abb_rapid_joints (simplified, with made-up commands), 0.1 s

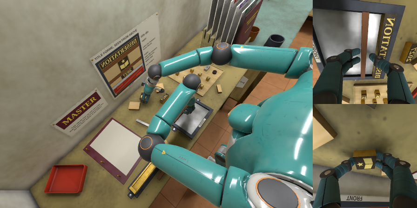R joints 91 16 -77 49 75 -62 -62, 631 50 22, 30 16 -94, -45 89 0, 43, tips 0 -30 145, 12 31 146, -12 31 146. L joints 77 28 -65 105 -114 97 87, 398 -8 43, 8 0 -100, 100 0 8, 20, tips 0 19 145, 12 -18 147, -12 -18 146. Torso joints 470. Base. Camera 214 351 740, 39 -35 -85, -76 -64 -8
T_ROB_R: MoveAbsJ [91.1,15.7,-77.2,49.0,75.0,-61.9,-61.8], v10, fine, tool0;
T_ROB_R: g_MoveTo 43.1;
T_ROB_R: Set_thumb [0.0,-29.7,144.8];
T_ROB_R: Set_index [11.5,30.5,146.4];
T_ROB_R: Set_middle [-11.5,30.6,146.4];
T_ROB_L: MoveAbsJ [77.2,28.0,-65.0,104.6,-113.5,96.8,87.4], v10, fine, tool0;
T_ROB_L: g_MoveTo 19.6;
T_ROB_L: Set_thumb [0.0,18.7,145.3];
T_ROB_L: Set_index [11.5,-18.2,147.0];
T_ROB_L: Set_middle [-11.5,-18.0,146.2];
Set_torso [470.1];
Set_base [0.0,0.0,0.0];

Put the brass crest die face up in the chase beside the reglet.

T_ROB_R: MoveAbsJ [91.1,15.6,-77.3,49.0,74.9,-61.9,-61.7], v10, fine, tool0;
T_ROB_R: g_MoveTo 28.5;
T_ROB_R: Set_thumb [0.0,3.0,131.0];
T_ROB_R: Set_index [11.5,4.6,138.4];
T_ROB_R: Set_middle [-11.5,3.6,138.4];
T_ROB_L: MoveAbsJ [78.3,30.5,-64.0,106.8,-113.3,97.0,85.3], v150, fine, tool0;
T_ROB_L: g_MoveTo 20.0;
T_ROB_L: Set_thumb [0.0,19.1,145.4];
T_ROB_L: Set_index [11.5,-18.1,147.2];
T_ROB_L: Set_middle [-11.5,-18.0,146.1];
Set_base [0.0,-0.1,0.0];
